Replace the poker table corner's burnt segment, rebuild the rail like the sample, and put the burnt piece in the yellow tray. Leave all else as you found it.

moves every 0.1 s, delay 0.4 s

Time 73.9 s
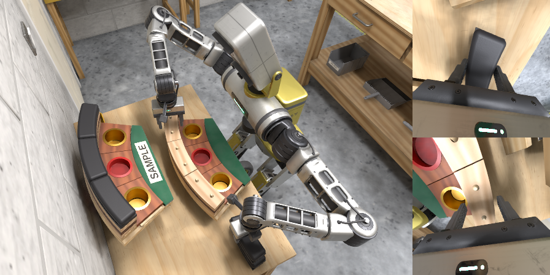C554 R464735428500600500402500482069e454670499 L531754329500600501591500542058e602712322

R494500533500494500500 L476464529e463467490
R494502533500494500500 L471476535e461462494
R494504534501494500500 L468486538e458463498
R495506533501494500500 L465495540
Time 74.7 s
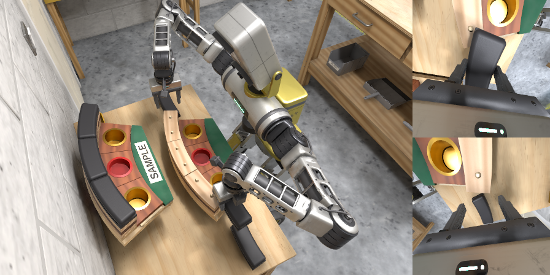C554 R460731453500600500405500468074e460679525 L516725347500600500591500542058e578691315

R497524523500496500500 L464502541e451480522
R497527517500497500500 L465502541e452484525
R498528511500498500500 L465503541e454488527
R499524507 L466505538
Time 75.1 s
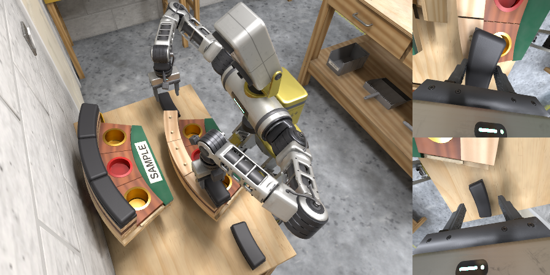C554 R457736466500600500409500460074e466690538 L501725364501600500591500542058e556680318

R499519504500499500500 L470506534
R500513501 L479507524
R500508500 L487507514
R500504500 L494505506
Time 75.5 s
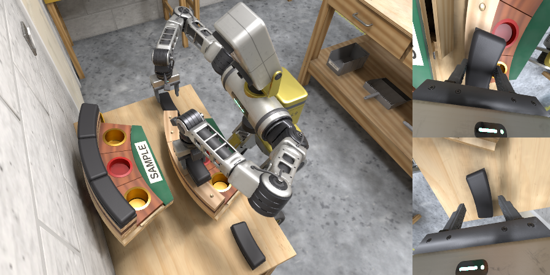C554 R456748474500600500411500455074e471699545 L486725382501600500591500542058e535672329

R500503500 L498503501
hold
hold
hold
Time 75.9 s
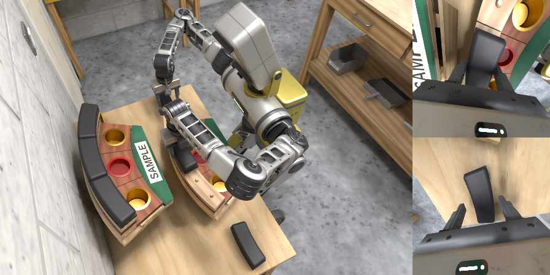C554 R456754475500600500411500454074e472701546 L477728393500600500591500542058e523672337

R499505500 L499502502
R499510500500501500500 L498505503
R500516500 L498507502
R500519500 L500508500
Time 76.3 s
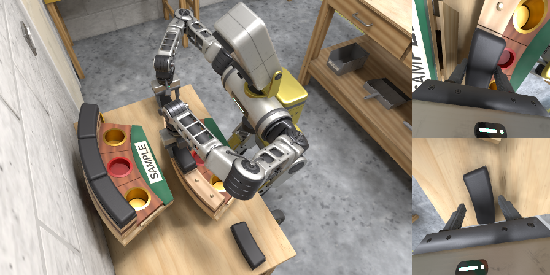C554 R456755475500600500411500454074e472701546 L476729393500600500591500542058e522672338

R500517500 L500507500
R500513500 L500505500
R500507500 L500503500
hold
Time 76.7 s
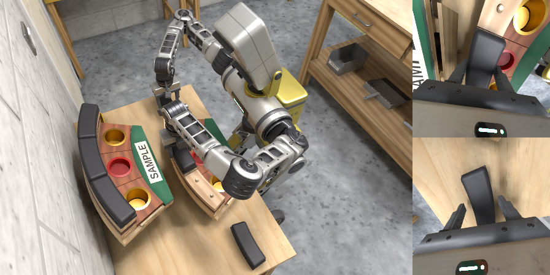C554 R456759475500600500411500455074e472702546 L475731394500600500591500542058e521673338

hold
R500499500500500500460 L500500500500500500516
R500499500500500500460
R500500500500500500460
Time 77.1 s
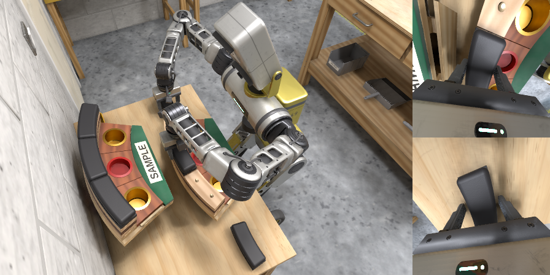C554 R456765475500600500411500455074e471703545 L476733394500600500591500542059e521674338

R500500500500500500490
R500499500500500500490
R500496500500500500490 L500497500
R500490500 L500492500
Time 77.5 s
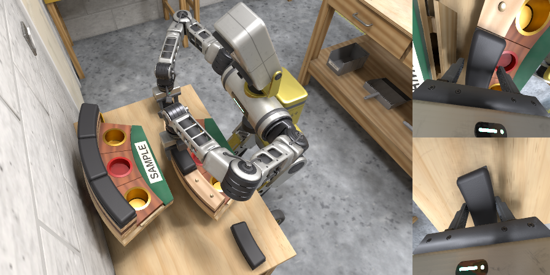C554 R456765475500600500411500455058e471703545 L476733394500600500591500542074e521674338

R500482500 L500483500
R500476500 L502478497
R500469498e499489498 L512478485e518492491
R501464496 L524482472e531494480
R501461494501501500500 L531489463
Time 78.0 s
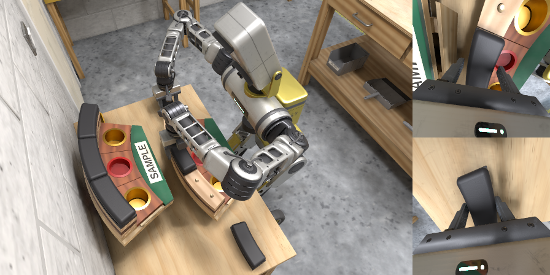C554 R456762475500600500411500455058e472703545 L476731394500600500591500542074e521673338

R502462492501502500500 L533497461
R502464489500502500500 L534501459
R503465485500502500500 L534502459
R503468481500503500500 L534504460e547519479
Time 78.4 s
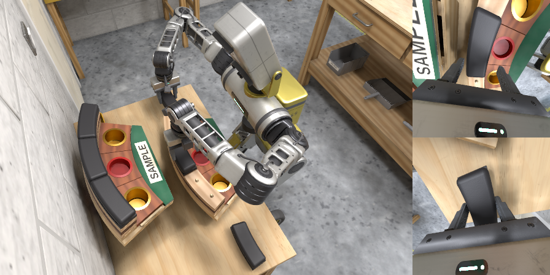C554 R456748474500600500411500455058e471699545 L482722386500600500591500542074e529670334

R504471476500504500500 L534505460e548521483
R505477471500505500500 L534507460e548525486
R506483467500505500500 L533508460e548527490
R507490464500506500500e490473468 L532511460e547529494
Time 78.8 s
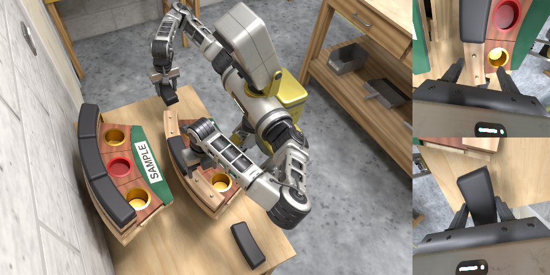C554 R457732469500600500409500458058e468691540 L497723369499600501591500542074e548676321

R507495463500506500500e491475466 L532514461499499499500
R507499462499506500500e491480465 L532519462
R507502462499506500500e491484464 L530523464
R507505463500506500500e492486463 L528529467
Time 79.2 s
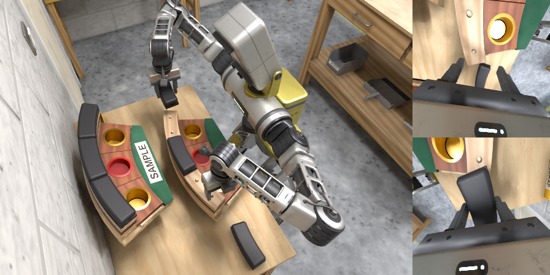C554 R460723456500600500406500465058e462679529 L512726351499600501591500542074e570687315

R506507465500506500500e494489464 L524534471
R505509471499505500500e495494471 L518538479
R504511479499504500500e496497478 L511538487
R502510488 L506530493
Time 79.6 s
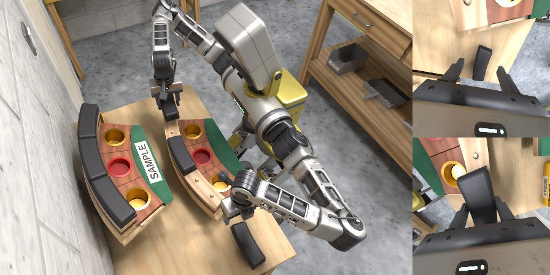C554 R463723439500600500403500474058e459670513 L525735335500600500590500543074e589701316

R501508495 L502519497
R500506499 L500509500
L500504501
R500501500 L500502500
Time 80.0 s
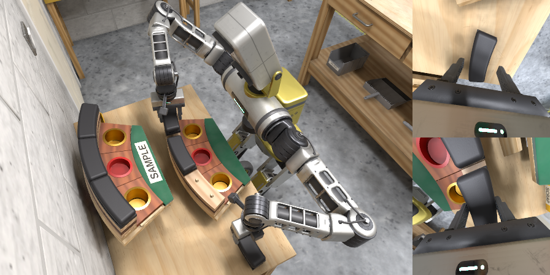C554 R465727428500600500402500481058e456666500 L532751327501600500590499543074e602712321

hold
hold
hold
R500502498 L500504499
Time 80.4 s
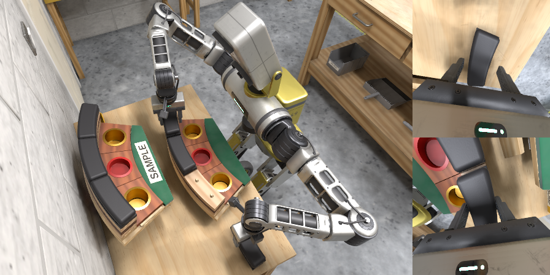C554 R465729427500600500402500481058e456667498 L533755327500600500590500543074e603713322

R501504496500501500500 L500510499500501500500
R501506497 L500516499
R500508499 L501519500
R500508500 L501518500
R500505500 L500513500
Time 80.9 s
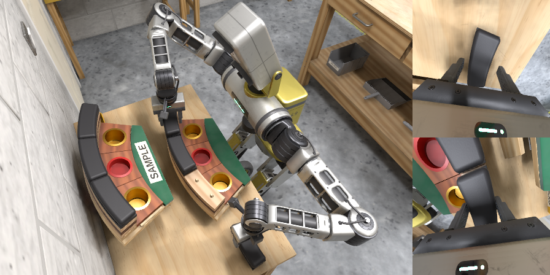C554 R465730426500600500402500481058e455667498 L533756326500600500590500543074e603713322

R500502500 L500507500
hold
hold
hold
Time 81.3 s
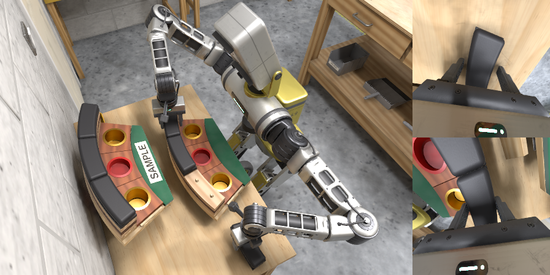C554 R465733426500600500402500482058e455668497 L533764326501600500591499542074e604713323

R500501500500500500516 L500499500500500500460
L500499500500500500460
L500500500500500500460
L500500500500500500490
R500498500 L500498500500500500490
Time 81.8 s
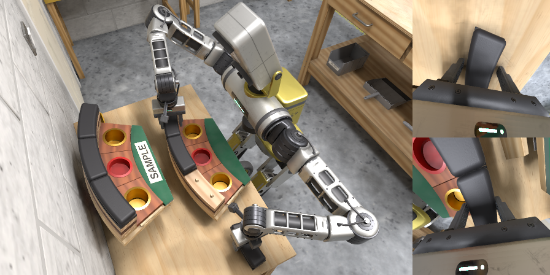C554 R465733426500600500402500482058e454668497 L533765326500600500591500542074e605713323

R500494500 L500493500500500500490
R500488500 L499483500
R500480500 L498471501
R499476504500499500500 L497460503500499500500
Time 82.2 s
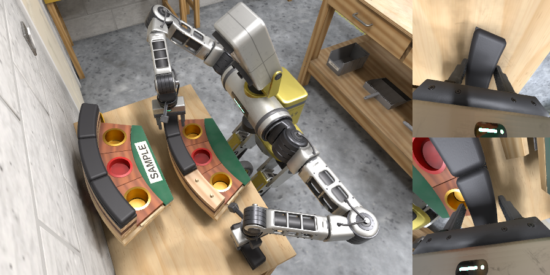C554 R465734426500600500402500482074e454668497 L533765326500600500591500542059e605713323

R499474509500498500500 L495453505
R497478516500497500500e508495517 L492450509500498500500
R496484523500495500500 L487451513500497500500
R496490528501494500536 L481457519500496500500
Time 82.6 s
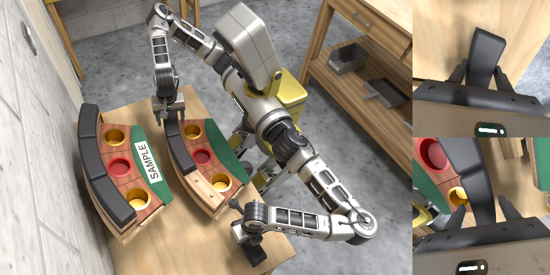C554 R465727426500600500402500482074e455667497 L532755327500600500591500542059e604713323

R495494530501494500500 L474465525500495500500
R495497531500494500500 L470475531501493500500e460466493
R495499531500494500500 L466485535501492500500e459466496
R495500531500494500500 L464494537500492500500e456467500
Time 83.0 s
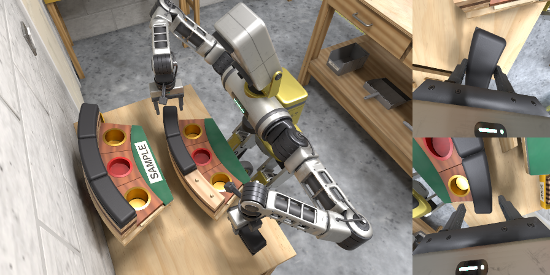C554 R464718434500600500403500476079e458665505 L528734331500600500589500546059e596707318

R495501530500494500500 L463500537500492500500
R495503530501494500500 L465503536500492500500
R496504528501494500500 L467506533501492501500
R496505523500495500500 L474508526501494501500
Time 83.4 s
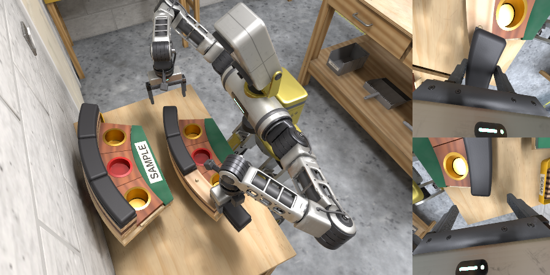C554 R462717447500600500406500467110e460671517 L514725345500600500584500555059e579693315

R497506517500497500500 L484509516500497501500
R499506511501498500500 L493508507
R499505506 L498505502
R500504502 L499502500
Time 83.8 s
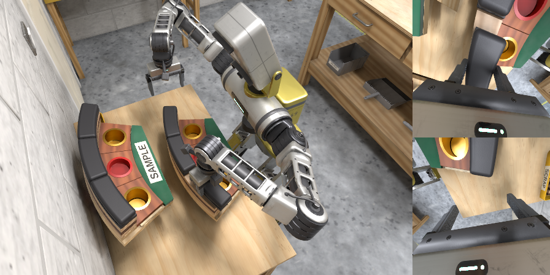C554 R460719460500600500409500459110e463678529 L500726360501600500577500564059e559682317

L500501500500499500500
R500500500 L500500499
hold
hold
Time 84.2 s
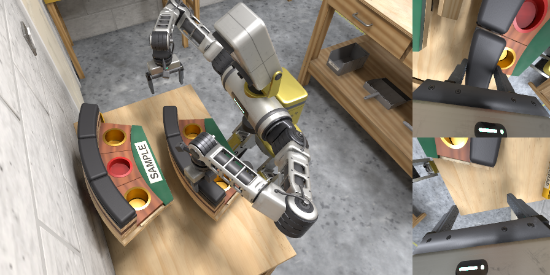C554 R459721464500600500410500456110e465683534 L497729363500600500576500565059e553681318

L499502501500501500500
L498504502
L498507502500501500500e498499501
L499508501
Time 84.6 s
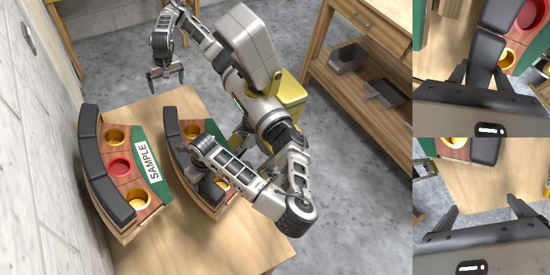C554 R459721464500600500410500456110e465683534 L497729363500600500575500566059e553681318

L500507500
L500505500
L500503500
hold
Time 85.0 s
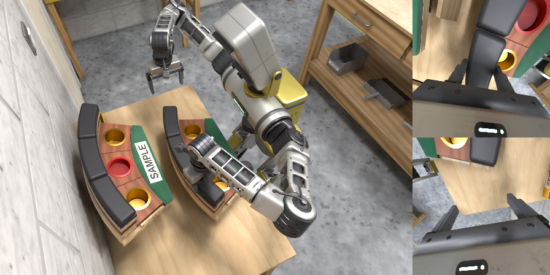C554 R459721464500600500410500457110e465683534 L496731363500600500576500565059e552681318

hold
L500501500500500500516
hold
hold
hold
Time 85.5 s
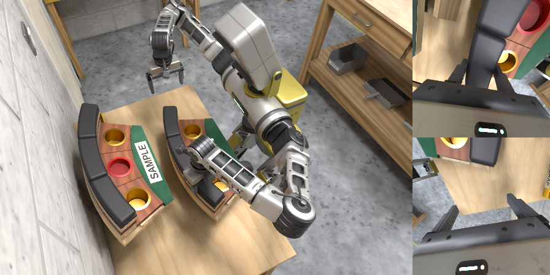C554 R459721464500600500410500457110e465683534 L496733363500600500576500565059e552682318

L500497500
L500494500
L500488500
L500481500
L505474495500501500500
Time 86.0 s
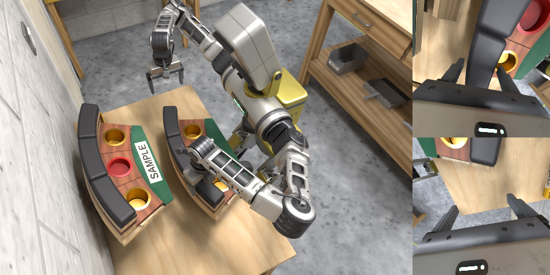C554 R459721464500600500410500456110e465683534 L496733363500600500576500565075e552682318

L513469485500504500500
L522473475500506500535
L529484468500508500500e538510493
L533493464500509500500
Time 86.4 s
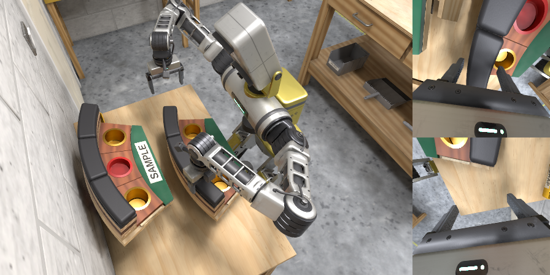C554 R459721464500600500410500456110e465683534 L496728363500600500576500565075e552680319

L535498463500509499500
L533502464500509499500
L530506467499508500500
L523508475499506500500
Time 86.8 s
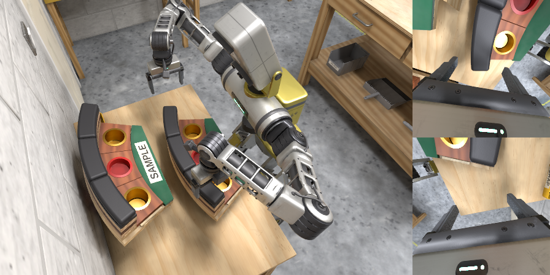C554 R459721464500600500410500456110e465683534 L504718354499600500581500558109e564682317

L513509485500504499500
L506508493
hold
hold
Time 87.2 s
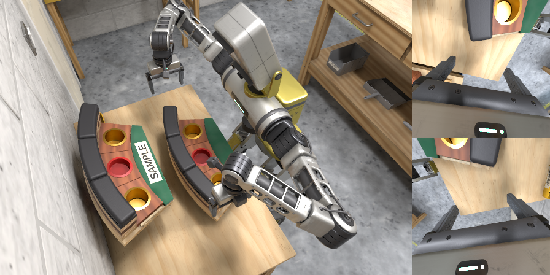C554 R459721464500600500410500456110e465683534 L519718339499600500588500547110e581693315

hold
hold
hold
hold
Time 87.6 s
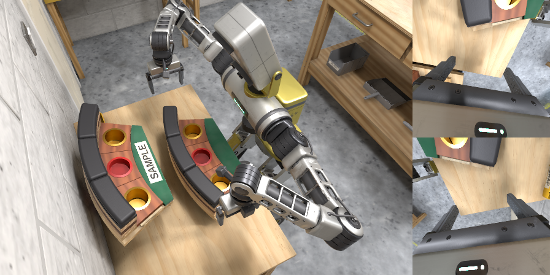C554 R459721464500600500410500457110e465683534 L523721334500600501590499544110e585697315

hold
hold
hold
hold
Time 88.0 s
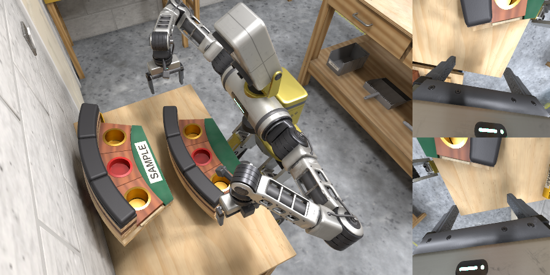C554 R459721464500600500410500457110e465683534 L523721334500600500590499544110e585697315

hold
hold
hold
hold
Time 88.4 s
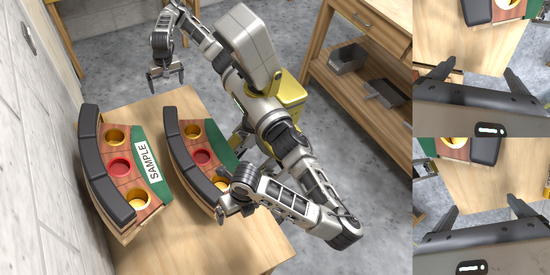C554 R459721464500600500410500456110e465683534 L523721334500600500590499544110e585697315

done
